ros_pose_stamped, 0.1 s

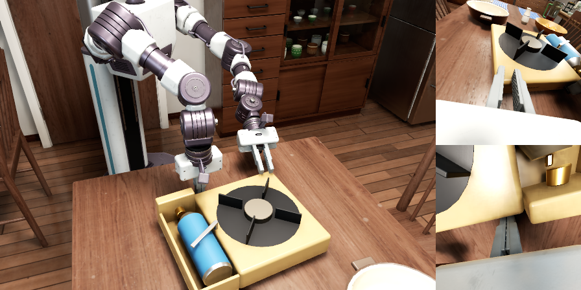R 555 -441 32, 0 0 -100, -61 -79 0, 0. L 692 -318 74, 58 -74 -33, -79 -61 0, 16. Camera 917 -1046 697, -37 73 -58, 89 46 0
right_pose: {position: {x: 0.5545, y: -0.4412, z: 0.0317}, orientation: {x: -0.947, y: 0.322, z: -0.001, w: 0.000}}
right_gripper: {position: 0.0000}
left_pose: {position: {x: 0.6925, y: -0.3180, z: 0.0742}, orientation: {x: 0.733, y: -0.359, z: 0.519, w: 0.254}}
left_gripper: {position: 0.0162}

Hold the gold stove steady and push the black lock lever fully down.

right_pose: {position: {x: 0.5551, y: -0.4412, z: 0.0228}, orientation: {x: -0.947, y: 0.322, z: -0.002, w: 0.001}}
left_pose: {position: {x: 0.6922, y: -0.3179, z: 0.0710}, orientation: {x: 0.735, y: -0.360, z: 0.516, w: 0.253}}
left_gripper: {position: 0.0164}
